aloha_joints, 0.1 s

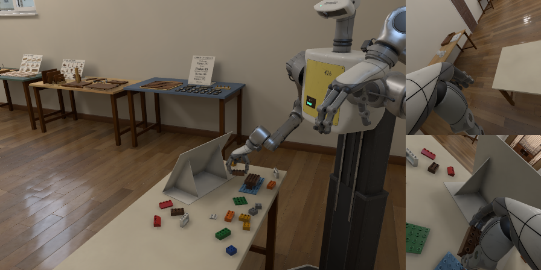R joints -39 39 -21 121 -19 -51 73, 266 -418 118, 0 1 -100, 88 -48 0, 58, tips 12 13 134, 25 87 136, 7 87 135, -11 47 60. L joints -3 83 48 139 93 -99 44, 402 450 666, 0 0 -100, -100 0 0, 104, tips 9 10 133, 25 -112 135, 6 -113 135, -11 -113 131. Torso joints 903. Base. Camera 940 1059 917, -29 -89 -34, -95 32 -2
[-0.051, 1.448, 0.837, 2.430, 1.621, -1.724, 0.767, 1.00, 0.009, 0.010, 0.133, 0.025, -0.112, 0.135, 0.006, -0.113, 0.135, -0.011, -0.113, 0.131, -0.681, 0.685, -0.362, 2.104, -0.327, -0.893, 1.271, 0.56, 0.012, 0.013, 0.134, 0.025, 0.087, 0.136, 0.007, 0.087, 0.135, -0.011, 0.047, 0.060, 0.903, 0.000, 0.000, 0.000]

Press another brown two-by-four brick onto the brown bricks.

[-0.051, 1.448, 0.838, 2.430, 1.620, -1.724, 0.767, 1.00, 0.009, 0.010, 0.133, 0.025, -0.112, 0.135, 0.006, -0.113, 0.135, -0.011, -0.113, 0.131, -0.801, 0.642, -0.285, 2.067, -0.378, -0.794, 1.321, 0.42, 0.014, 0.040, 0.130, 0.025, 0.075, 0.134, 0.007, 0.073, 0.132, -0.011, 0.047, 0.060, 0.903, 0.000, 0.000, 0.000]
